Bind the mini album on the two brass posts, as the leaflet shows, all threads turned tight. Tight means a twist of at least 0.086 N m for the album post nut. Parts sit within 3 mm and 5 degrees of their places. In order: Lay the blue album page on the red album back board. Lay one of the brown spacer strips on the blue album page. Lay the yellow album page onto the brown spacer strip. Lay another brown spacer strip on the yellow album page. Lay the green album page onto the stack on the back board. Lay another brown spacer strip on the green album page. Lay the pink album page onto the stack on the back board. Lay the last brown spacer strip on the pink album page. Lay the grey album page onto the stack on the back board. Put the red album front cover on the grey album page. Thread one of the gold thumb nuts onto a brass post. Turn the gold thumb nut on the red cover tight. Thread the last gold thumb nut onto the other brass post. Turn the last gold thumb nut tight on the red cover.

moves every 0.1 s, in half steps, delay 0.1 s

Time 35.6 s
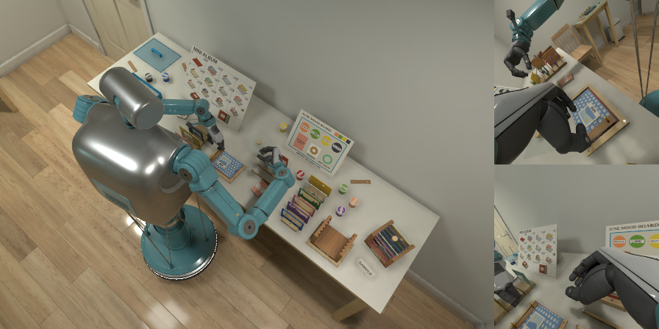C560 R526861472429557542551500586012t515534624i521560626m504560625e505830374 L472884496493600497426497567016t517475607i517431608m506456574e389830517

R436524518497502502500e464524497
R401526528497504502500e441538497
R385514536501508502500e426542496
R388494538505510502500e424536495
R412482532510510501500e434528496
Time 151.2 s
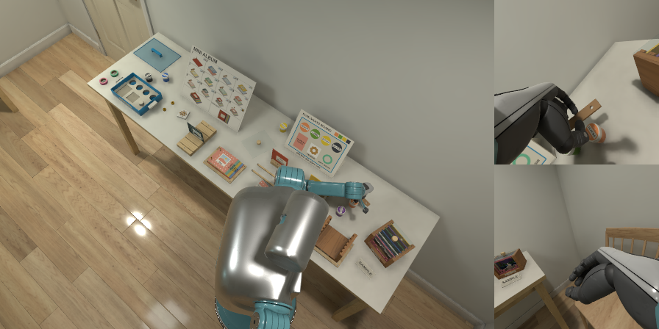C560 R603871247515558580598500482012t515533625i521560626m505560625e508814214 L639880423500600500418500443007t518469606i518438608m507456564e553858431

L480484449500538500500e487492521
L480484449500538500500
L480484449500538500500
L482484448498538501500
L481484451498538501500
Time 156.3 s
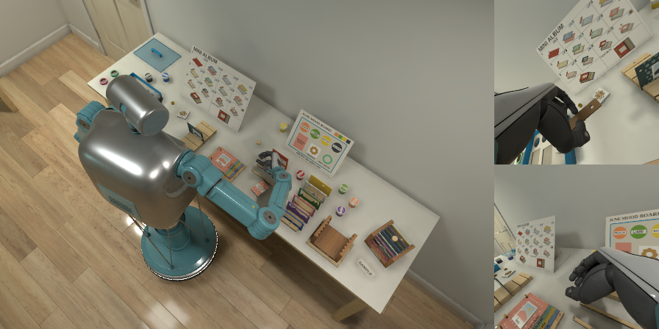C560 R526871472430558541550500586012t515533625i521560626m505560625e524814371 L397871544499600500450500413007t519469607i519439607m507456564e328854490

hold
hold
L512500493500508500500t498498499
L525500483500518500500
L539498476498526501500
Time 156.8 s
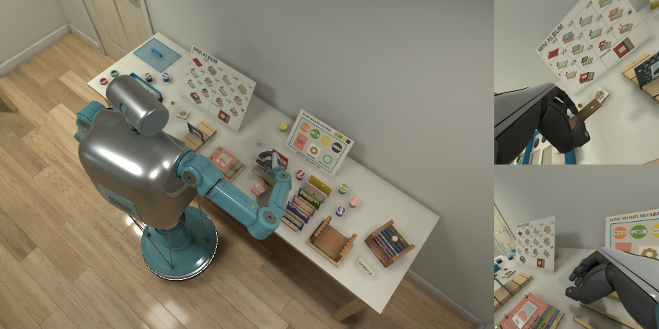C560 R526871472430558541550500586012t515533625i521560626m505560625e524814371 L398871543499600500446500416007t518469607i519439607m507456564e328854491

L548498468497532499500
L552498466497536499500
L554498465497538499500
L555498467497538499500
L556498466497536499500
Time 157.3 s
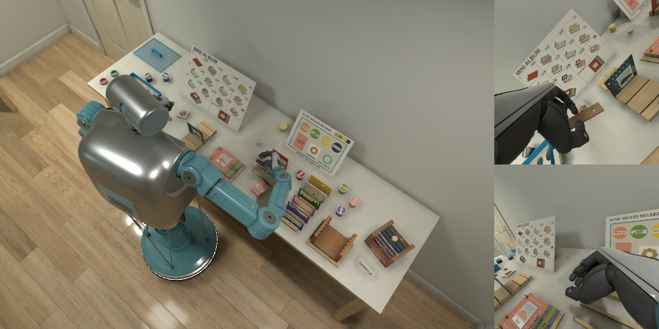C560 R526871472430558541550500586012t515533625i521560626m505560625e524814371 L411870535499600499423498436007t517469607i519439607m507456564e333854497

L555498464497536499500
L554498465497536499500
L554498465497538499500
L555498467496538500500t501498498i500504499
L556498466497536499500
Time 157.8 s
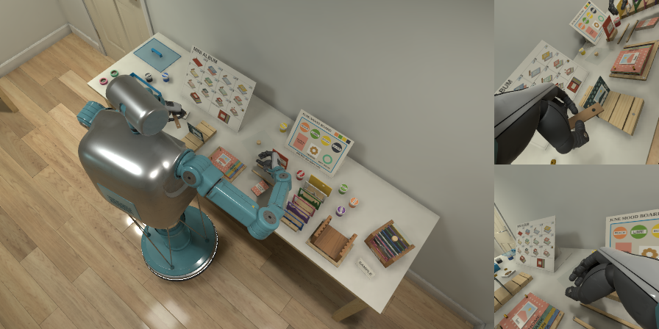C560 R526871472430558541550500586012t515533625i521560626m505560625e524814371 L426870525498600497406497466007t517469607i519439607m507456564e344854504

L557498463497536499500
L557498463497538499500
L557498463497538499500
L559498462497536499500
L561498461497536499500
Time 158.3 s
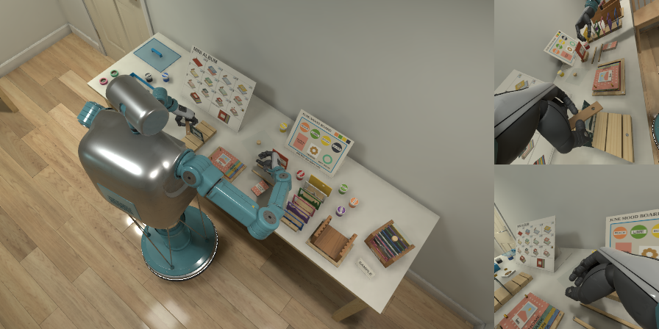C560 R526871472430558541550500586012t515533625i521560626m505560625e524814371 L441869516497600496400497500007t519469607i518439608m507456564e358854509

L561498461497536499500e566494506
L561498461497536499500e567490508
L561498461497538499500e561478523
L561498461497538499500e556464537
L559500462497536499500e558460534
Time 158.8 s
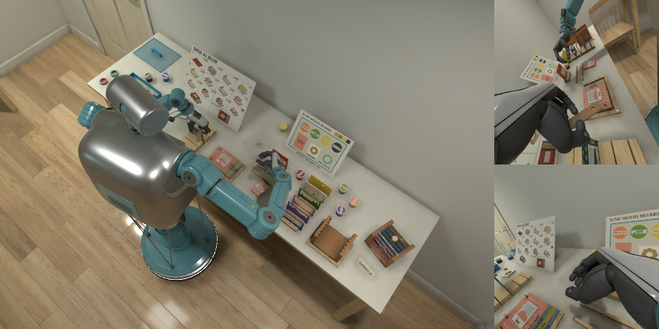C560 R526871472430558541550500586012t515533625i521560626m505560625e524814371 L457869505495600495406497534007t519469607i518439608m507456564e375849515

L557504463497534499500
L553518468497532499500
L544536473497530499500
L527550482497522499500
L513558490500514500500
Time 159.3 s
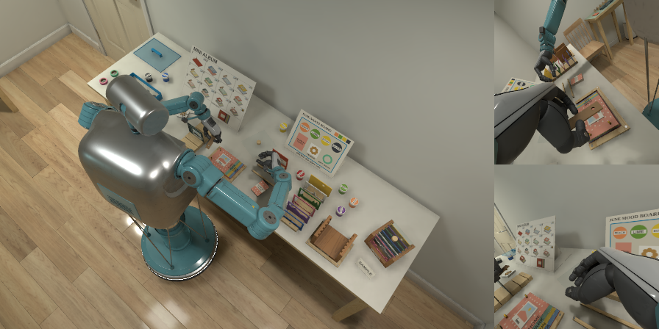C560 R526871472430558541550500586012t515533625i521560626m505560625e524814371 L471874497493600495420498560007t519469607i518439608m507456564e389844514

L504558495500508500500
L502556499499506498500
L500554500499506498500
L500552500
L500546500500504500500
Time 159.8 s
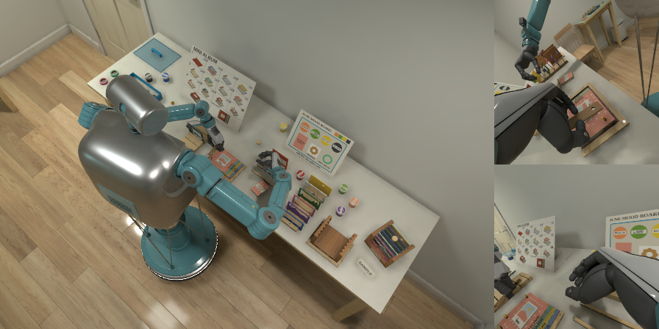C560 R526871472430558541550500586012t515533625i521560626m505560625e524814371 L472889496493600494425498566007t519469607i518439608m507456564e389846511

L500538500
L500522500
L500508500
hold
hold
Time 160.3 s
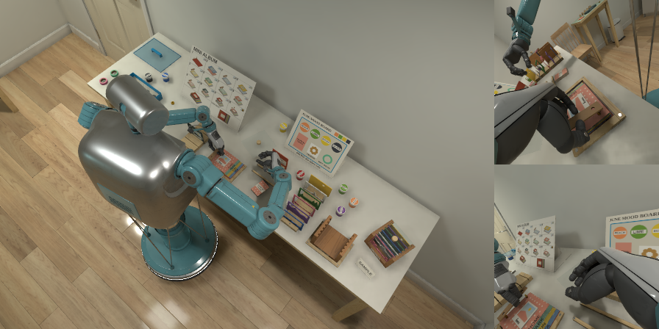C560 R526871472430558541550500586012t515533625i521560626m505560625e524814371 L472896496493600494426498567007t519469607i518439608m507456564e389847510

L501502502496502505500
L501502502491502508500
L501502502489502509500
L501502502489502509500e518486508
L500502500487502510500
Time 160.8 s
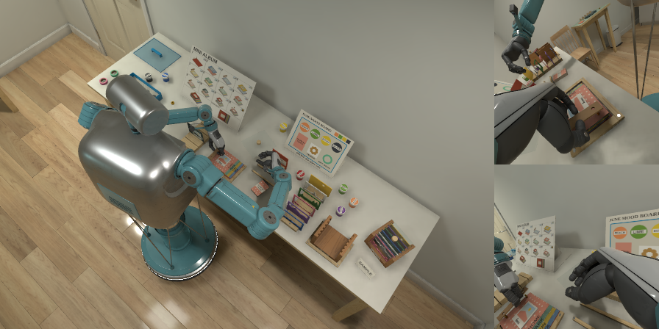C560 R526871472430558541550500586012t515533625i521560626m505560625e524814371 L472897496487598487427499568007t519469607i518439608m507456564e393845510

L501502502487500510500e521482509
L501504502489500509500
L499504503491502508500t499498499i501504498e517482506
hold
L500500500498500501500
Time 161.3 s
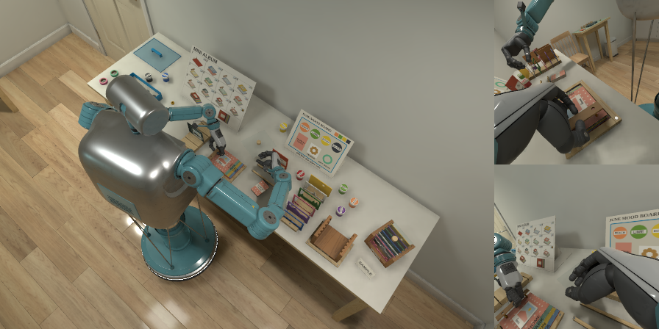C560 R526871472430558541550500586012t515533625i521560626m505560625e524814371 L472897496480596478428500569007t518469607i518439608m507456564e398841512

L500500500
hold
L500500500
L502500499501496502500
L501502497502494503500e497496506
L499504498e496494509
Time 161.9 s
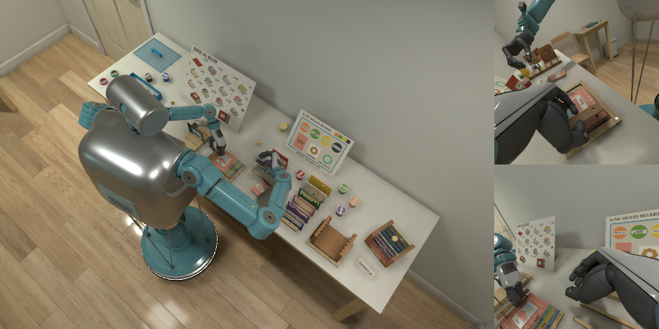C560 R526871472430558541550500586012t515533625i521560626m505560625e524814371 L472897495479595478426500568007t518469607i518439608m507456564e397841512

L500504500e498494508
L500506500e500496504
L500510500e502496503
L500514500e502496503
L500514500e504496502
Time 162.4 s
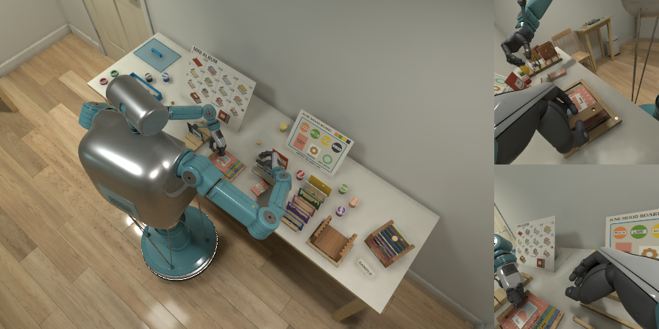C560 R526871472430558541550500586012t515533625i521560626m505560625e524814371 L472899495479595478426499567007t518469607i518439608m507456564e398839514

hold
L500502500
hold
hold
L500490500500498500500
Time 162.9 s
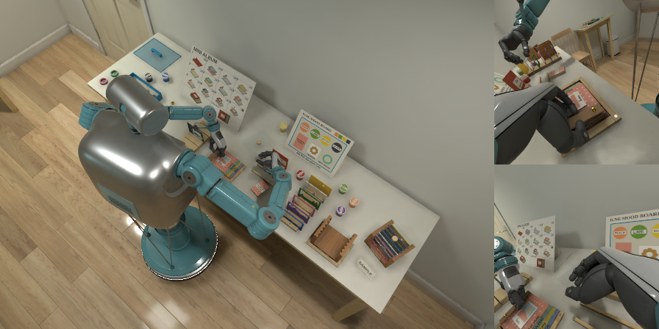C560 R526871472430558541550500586012t515533625i521560626m505560625e524814371 L472901495479595478426499567007t518469607i518439608m507456564e398839514

L500482500e495492515
L501480502e496486518
L501482502e499488514
L500488500
hold
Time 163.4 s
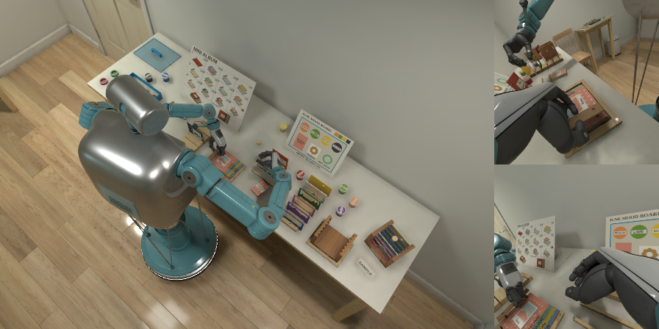C560 R526871472430558541550500586012t515533625i521560626m505560625e524814371 L472897495479595478425499566007t518469607i518439608m507456564e397837517

hold
hold
L499502498498500505500
L499504498498498508500e513490499
L500504500497498506500
